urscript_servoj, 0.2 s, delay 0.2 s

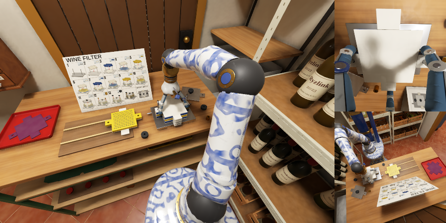R joints 40 29 50 93 -23 71 -48, 515 -31 76, -4 0 -100, 46 89 -2, 142, tips 0 -88 143, 72 39 146, -73 42 145. Torso joints 420. Base. Camera 16 129 593, 65 -18 -74, -27 -96 0
servoj([0.6925, 0.5080, 0.8642, 1.6228, -0.3993, 1.2458, -0.8365])
rq_move(0)
set_thumb([0.000, -0.088, 0.143])
set_index([0.072, 0.039, 0.146])
set_middle([-0.073, 0.042, 0.145])
set_torso([0.420])
set_base([0.000, 0.000, 0.0000])

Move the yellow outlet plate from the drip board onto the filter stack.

servoj([0.7167, 0.4893, 0.9117, 1.5575, -0.3891, 1.3353, -0.8456])
set_thumb([0.000, -0.090, 0.143])
set_index([0.077, 0.044, 0.143])
set_middle([-0.077, 0.044, 0.143])
set_base([0.000, 0.000, -0.0001])
